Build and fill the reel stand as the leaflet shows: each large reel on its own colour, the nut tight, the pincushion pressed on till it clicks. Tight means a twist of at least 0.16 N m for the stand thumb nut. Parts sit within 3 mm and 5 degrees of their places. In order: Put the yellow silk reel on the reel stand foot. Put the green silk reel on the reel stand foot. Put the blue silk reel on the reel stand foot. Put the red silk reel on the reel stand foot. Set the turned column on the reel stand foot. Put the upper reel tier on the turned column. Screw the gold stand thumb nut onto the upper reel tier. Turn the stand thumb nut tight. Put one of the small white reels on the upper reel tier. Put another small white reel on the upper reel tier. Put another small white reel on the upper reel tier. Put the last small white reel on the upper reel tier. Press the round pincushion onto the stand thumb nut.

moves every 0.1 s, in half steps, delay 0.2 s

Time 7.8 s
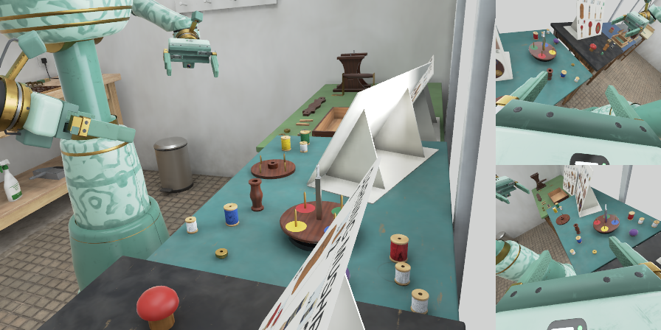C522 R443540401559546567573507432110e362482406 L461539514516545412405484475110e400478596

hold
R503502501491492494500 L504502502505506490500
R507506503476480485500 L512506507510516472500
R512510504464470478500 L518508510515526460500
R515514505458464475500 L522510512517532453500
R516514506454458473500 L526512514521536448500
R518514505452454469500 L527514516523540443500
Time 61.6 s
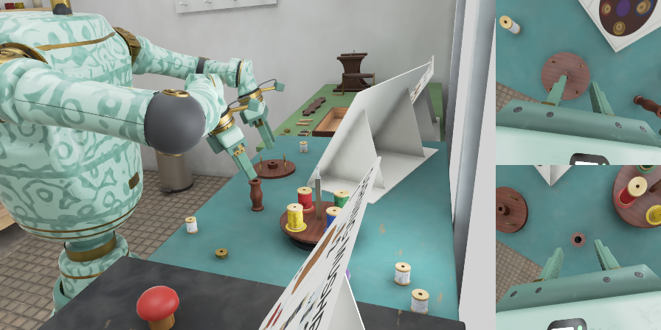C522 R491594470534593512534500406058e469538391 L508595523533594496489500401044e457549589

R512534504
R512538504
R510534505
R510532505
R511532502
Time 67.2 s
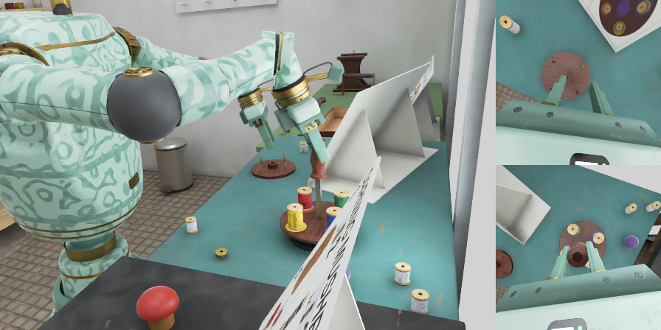C522 R529575436535593506517500401029e464527376 L508596523533594496489500401044e457549589

R498558501
R498562501
R498564501
R499558498
R499546498
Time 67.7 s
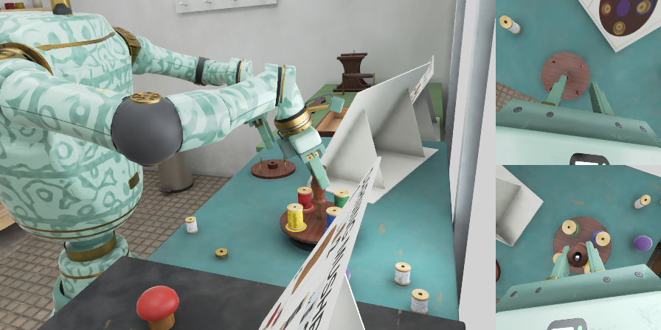C522 R529590436535593506517500401029e463536377 L508595523533594496489500401044e457549589

R500530500
hold
hold
hold
R498502501500500500515
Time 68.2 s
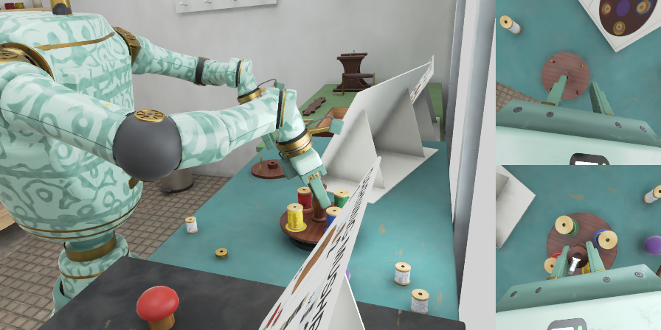C522 R529599436535593506517500401029e462542378 L508595523533594496489500401044e457549590

hold
hold
R500496500
hold
hold
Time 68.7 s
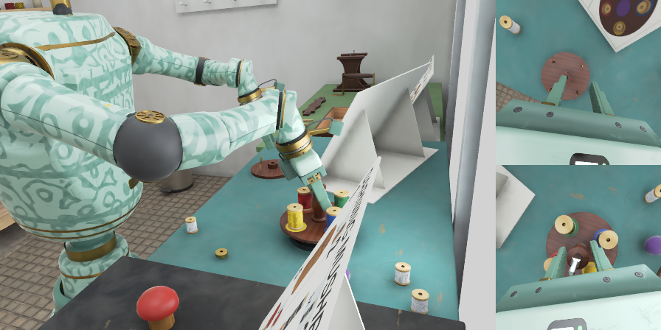C522 R529599436535593506517500401044e462542378 L508596523533594496489500401044e457549589

hold
R497474499 L485510514499496498508
R497446499 L473522529501492497500
R498422501500502500500 L477528531500492496500
R496412498500506500500 L488532522500492496500
R481416486500512500500 L496522512
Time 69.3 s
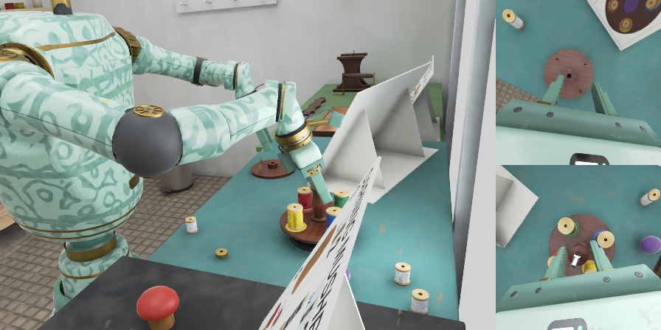C522 R529594436536593506517500401044e463539377 L506598526534594497492500400052e453549592

R462430470499516503500
R437464455499514503500
R422500446499512503500 L497498499
R414522441499512503500
R413530439499512503500
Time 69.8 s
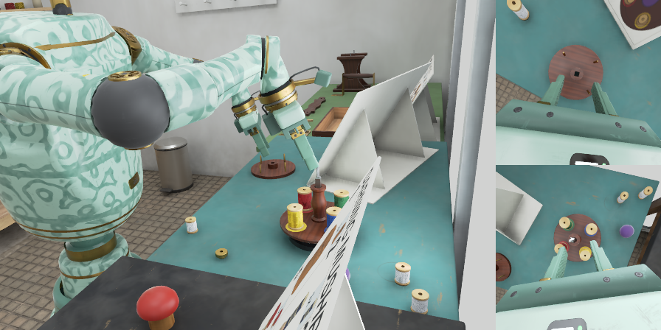C522 R520575430536593503507500400044e460527369 L504603530536593498495500400052e450550594

R413532439499510503500
R413532442499510503500
R415530443499512503500
R422530446499512503500
R440524458499508503500
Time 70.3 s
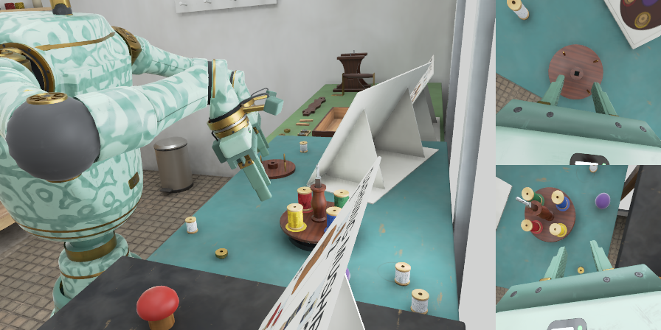C522 R498582415535594499496500400044e443529352 L504602530536593498495500400052e450550594

R456518472499504503500
R476508485
R491502494500502500500
R497500499
hold
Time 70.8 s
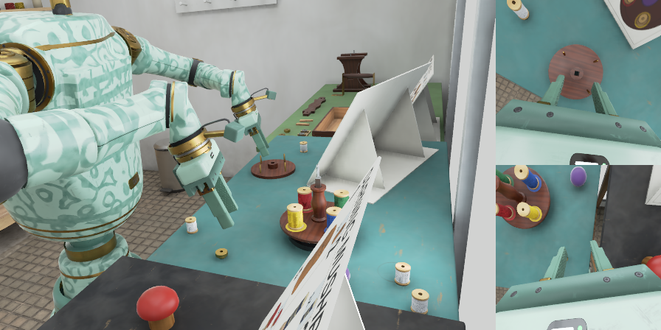C522 R483587405534594497490500401044e429530344 L504602530536593498495500400052e450550594

L500502500
R500500500 L507518503
L512534504
L512538504
L513534501
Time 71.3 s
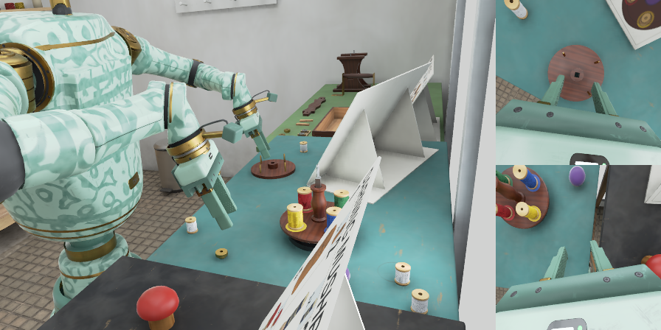C522 R483587405534594497489500401044e429530344 L505605530536593498495500400052e450551594

L512532500
L510530501
L506518501
hold
hold
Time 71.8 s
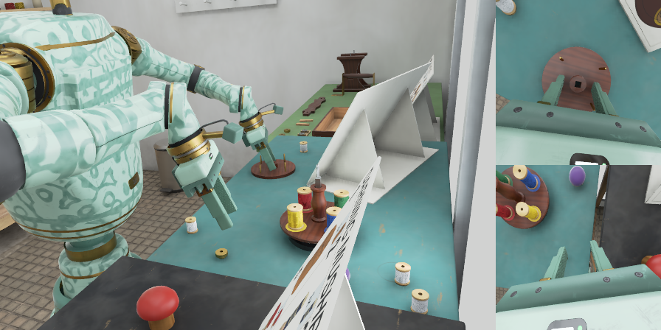C522 R483587405534594497489500401044e429530344 L509614530536593498495500400052e450555592

hold
hold
L500500500500500500471
hold
hold
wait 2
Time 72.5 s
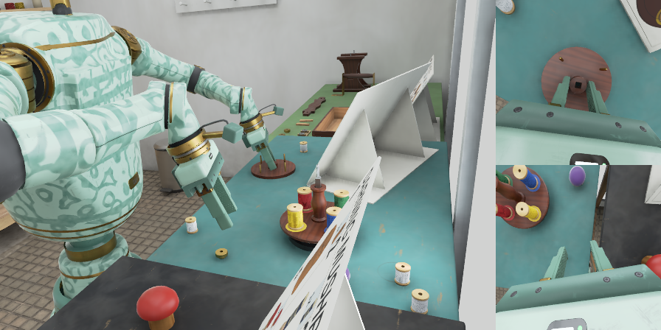C522 R483587405534594497489500401044e429530344 L509615530536593498495500400029e450556592

L500500500500500500493
L500500500500500500504
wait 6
L498500501
hold
hold
hold
hold
hold
L500502500
hold
hold
hold
hold
hold
L499478498
L500456493500502500500
L508444464500508500500
L515444431500512500500
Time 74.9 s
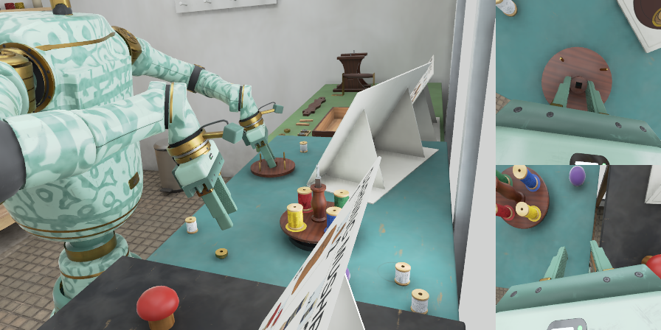C522 R483587405534594497489500401044e429531344 L509613530536593498495500400029e450555592

L520448416502510499500
L519450412500510500500
L517450413500510500500
L517450413500510500500
L518450410500512500500
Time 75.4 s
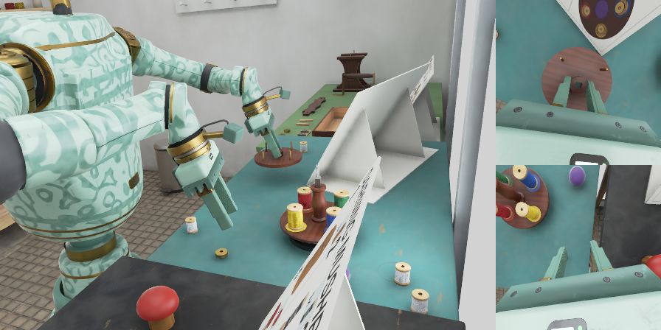C522 R483587405534594497489500401044e429531344 L513598511536593495486500401029e462554581

L519450412499512498500
L517452413499512498500
L516452414500512500500
L517450413500512500500
L517450413499510498500
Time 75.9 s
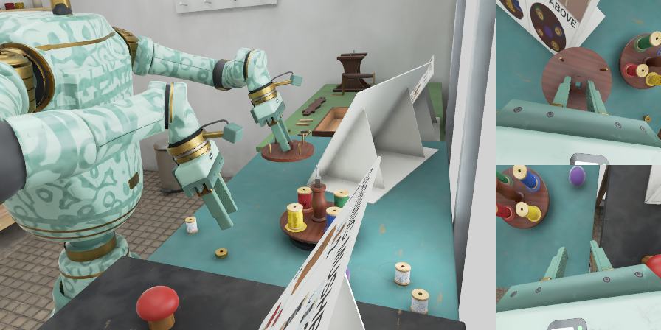C522 R483587405534594497489500401044e429530344 L517586489535593492476501403029e477550561

L517452415499510498500
L515458424499510498500
L511468443499508498500
L507478462497506499500
L503486482
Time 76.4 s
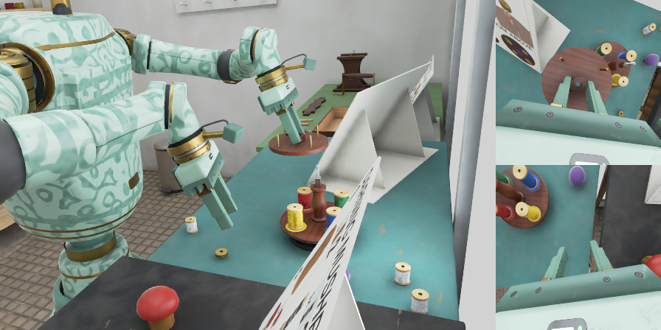C522 R483587405534594497489500401044e429530344 L522573464534593489466501406029e484541539

hold
L500498500500500500500
hold
hold
L504498476
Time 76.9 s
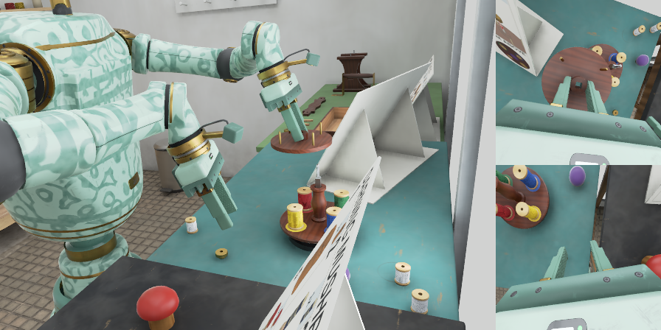C522 R483587405534594497489500401044e429530344 L523571460534593487464500407029e485539534

L509498451500498500500
L512496430
L516496421
L516496421499498498500
L514498429
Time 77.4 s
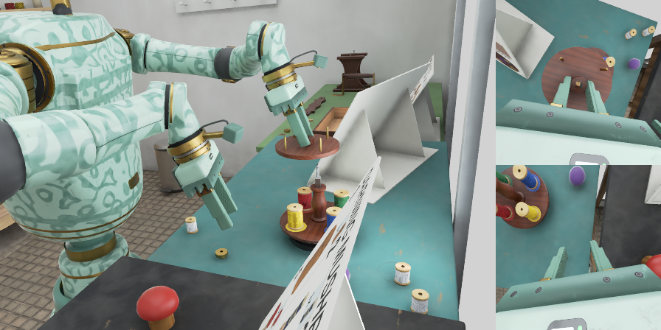C522 R483587405534594497489500401044e429530344 L525570451533594488465501406029e485537524

L508502454
L504508476
L502512492
L499516498
L498520501
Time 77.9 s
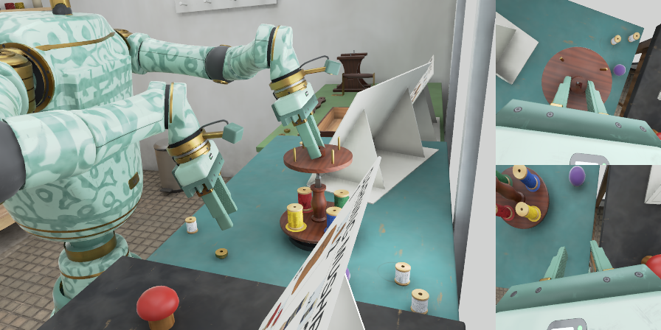C522 R483587405534594497489500401044e429530344 L528572436533594488466500406029e481535507

L500524500
L500528500
L497530499
L498526501
L498522501
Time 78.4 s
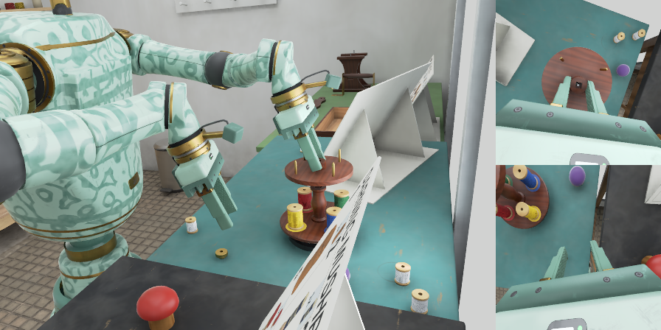C522 R483587405534594497489500401044e429530344 L528578435533593488465500406029e480538507

L498524501
L498526501
L500516500
hold
hold
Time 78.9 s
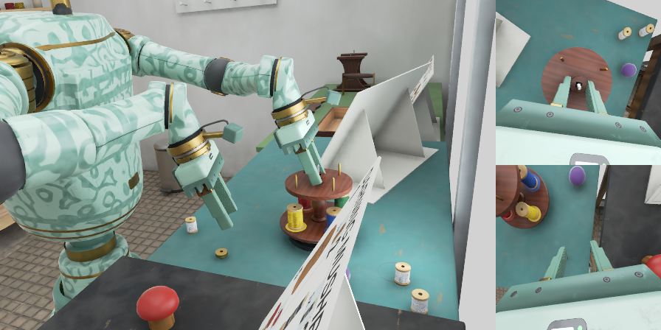C522 R483587405534594497489500401044e429530344 L528586435534593488466500406029e479542508

hold
L498500501500498500511
hold
hold
L500500500
hold
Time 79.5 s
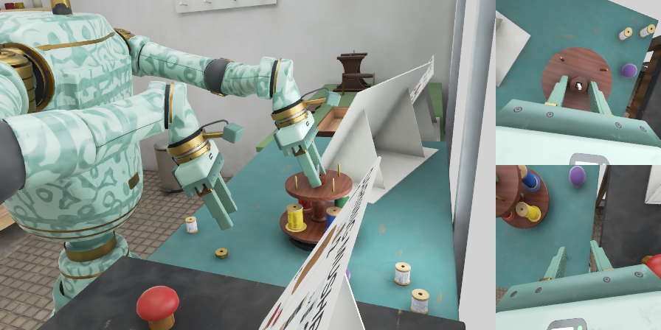C522 R483587405534594497489500401044e429530344 L528586436534593488466500406040e479542508

hold
R491512513500496500508 L500476500
R481530529499490503500 L498452501
R472544544499486503500 L498430508500502500500
R465554553499484503500 L497424521
R462560560499484503500 L490454551
R465560556501484502500 L485494581501500502500
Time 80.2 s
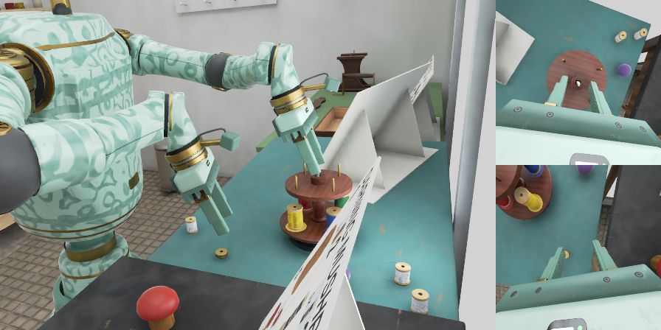C522 R480593410533594499496500400052e432534346 L528577436534593488466500406040e481538508

R478554543501484502500 L483520596
R490542525501486502500 L482530597
R495522510501492502500 L482534595501502502500
R497506502 L481536593
L482536595
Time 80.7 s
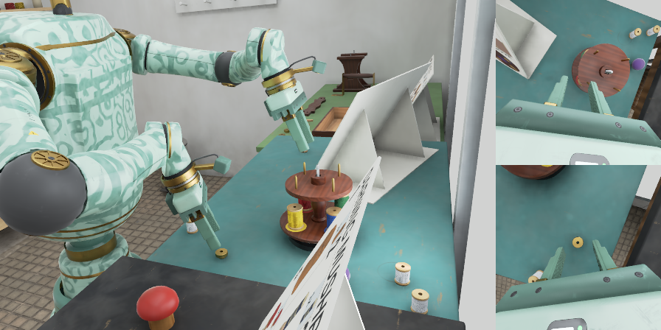C522 R473608423531595503510500401052e437545352 L524574456534593488465500406040e484541530

L482536595500500504500
L482534590e470530583
L484532582
L487526565
L490518544
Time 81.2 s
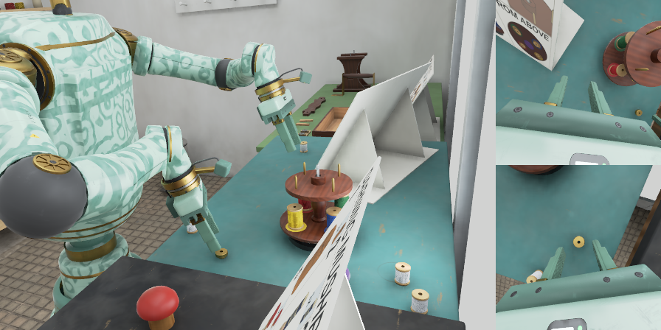C522 R473609423530595504512500401052e437545352 L521583479532594487464500407040e479549555

L495508522
L498502508
hold
hold
R500504500499500506500
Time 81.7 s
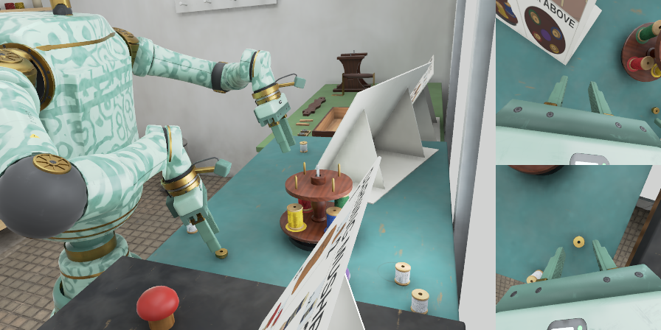C522 R473609423530595504512500401052e437545352 L518588491532594487464500407040e475552564

R503510501497500514500
R504512502497500518500
R506512501499500520500
R504512500497500521500
R503512501497500521500
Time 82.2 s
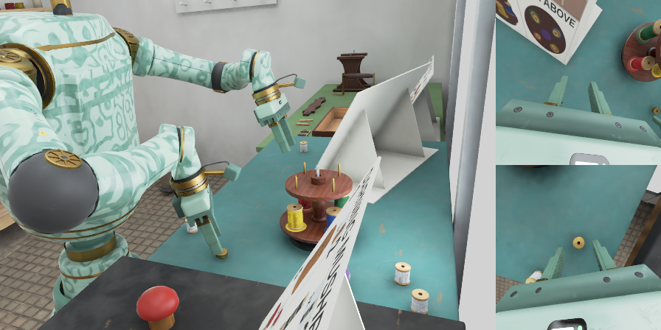C522 R473611423522597503512500401052e440545354 L518588492532594488464500407040e475552564

R503512501497500521500
R503514501499500520500
R501520502499500513500
R502524499499500506500
R500516500
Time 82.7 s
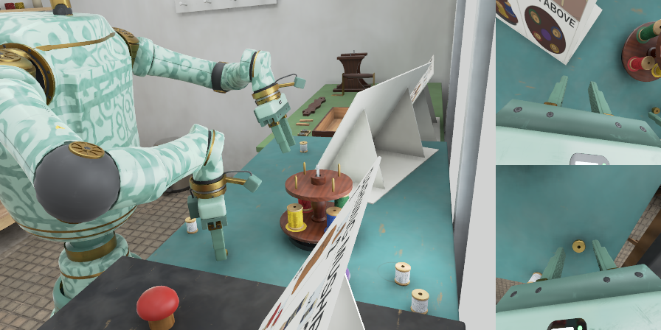C522 R475615423502600500511500401052e445544358 L518588492532594488464500407040e475552564

hold
hold
hold
R500500500500500500469
hold
hold
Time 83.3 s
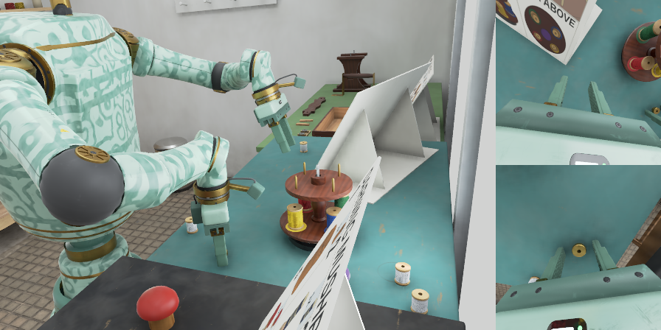C522 R475618423500600500512500401052e446546359 L518588492532594488464500407040e475552564

hold
hold
R499498498500500500497
hold
hold
hold
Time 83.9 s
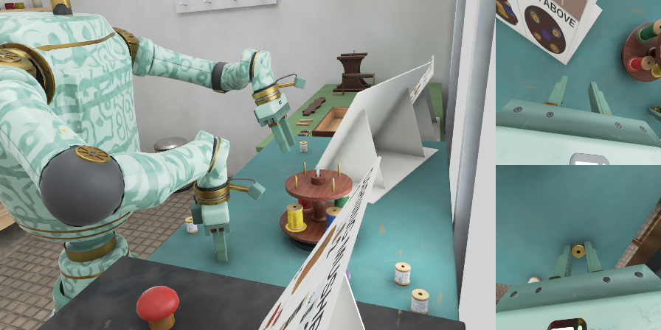C522 R475618423500600500512500401024e446546359 L518588492532594488464500407040e475552564

R498476501
R504452502500498500500
R520432506500490500500
R540422510500482500500
R551418512500470500500
R555418512500460500500
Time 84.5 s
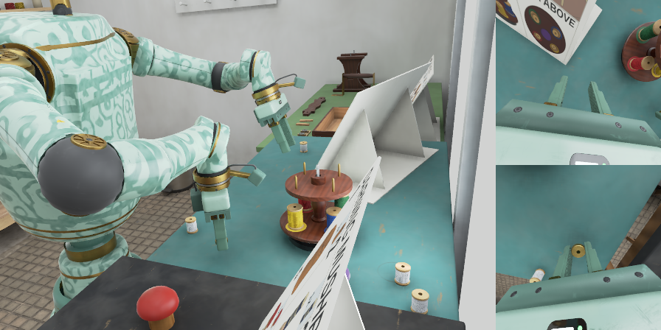C522 R477609424500600500515500401024e448541358 L518588491532594488464500407040e475552564

R557418511500458500500
R558420513500458500500
R564426514500458500500
R570432517500458500500
R578442518499456498500
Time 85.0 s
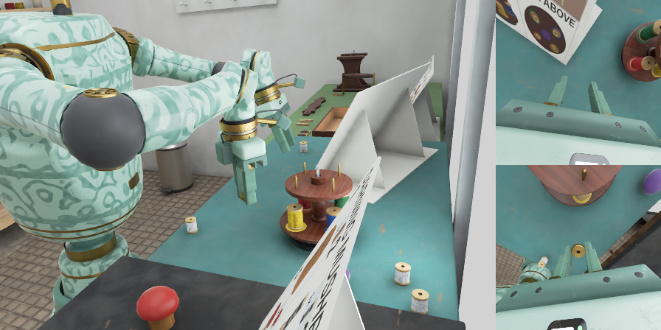C522 R492587427500600500548500412024e455530364 L518588491532594488464500407040e475552564

R583456518499456498500
R588472519499458498500
R588488519499460498500
R572502516499464498500
R550508511501472497500
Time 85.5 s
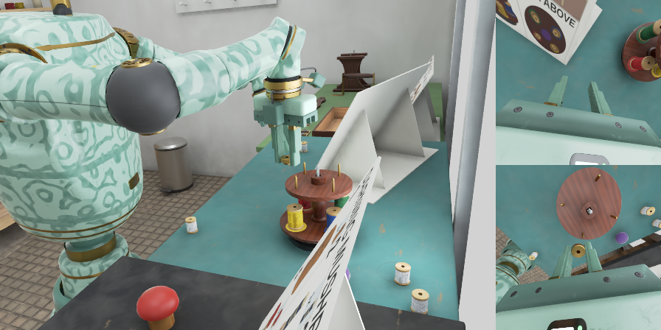C522 R514573431499600500579501439024e465525378 L518588492532594488464500407040e475552564

R525506505501486497500
hold
hold
hold
hold
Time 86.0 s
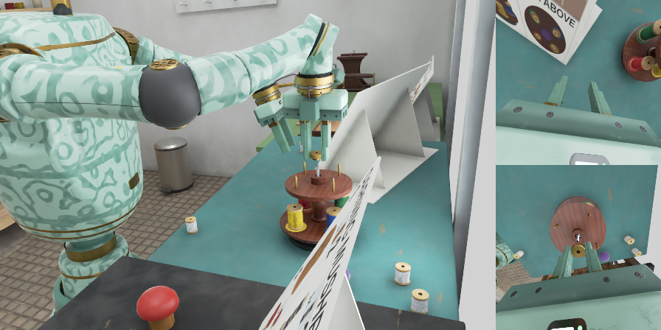C522 R526574434499600500590501456024e470527389 L518588491532594488464500407040e475552564

hold
R499500498
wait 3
R501504509
R504508514
R503510512
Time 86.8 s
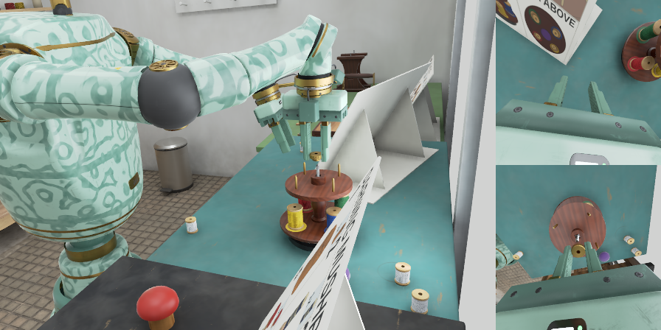C522 R526574434500600500590500456024e470528389 L518588492532594488464500407040e475552564

R500512504
R498514501
R499512498
R498506501
hold
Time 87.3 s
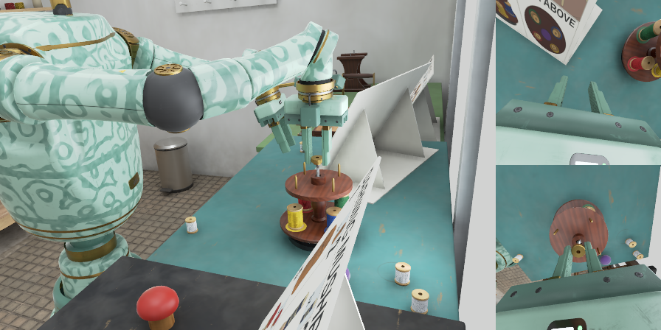C522 R527578436500600500590500456024e470530391 L518588492532594488464500407040e475552564

hold
hold
R499510498500500500496
R499522498
R500522500
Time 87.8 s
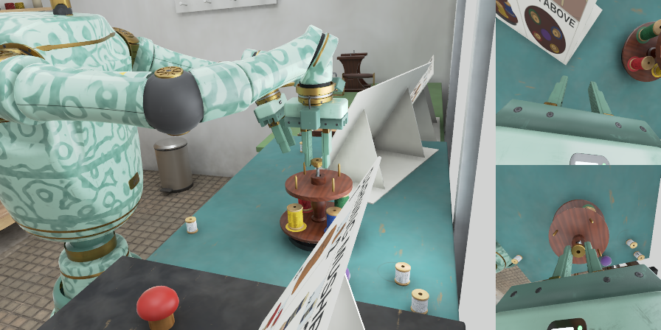C522 R527579436500600500590500456024e470530391 L518588492532594488464500407040e475552564

R498514501
R498506501
hold
hold
R498502501500548500500e501484497
R498502501500598500500
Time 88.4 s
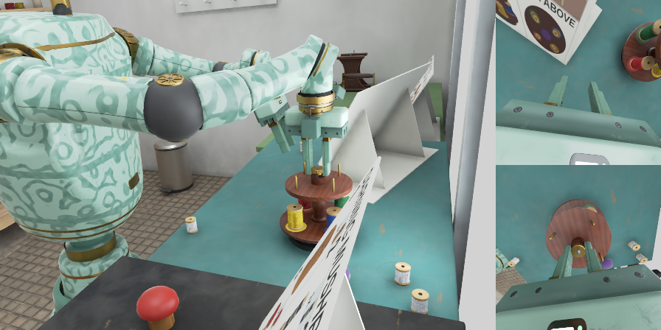C522 R527583436500600500590500456024e470533391 L518588492532594488464500407040e475552564

R498502501501616502500
R498502501501618502500
R498502501501616502500
R498500501501616502500
R498500501501618502500e503472501
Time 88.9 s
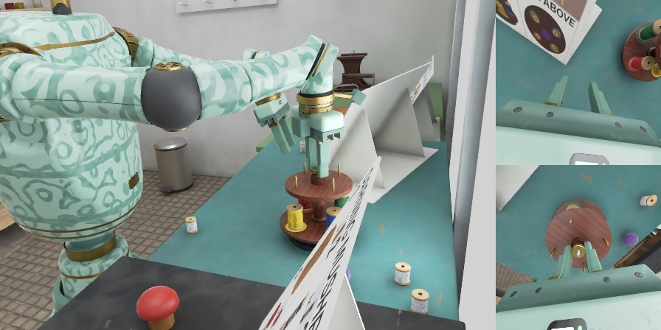C522 R527583436500600500531500405024e470528390 L518588491532594488464500407040e475552564

R497500502499618503500
R497500502499616503500
R497500502500616500500
R498500504500616500500e500472504
R498500504501616502500
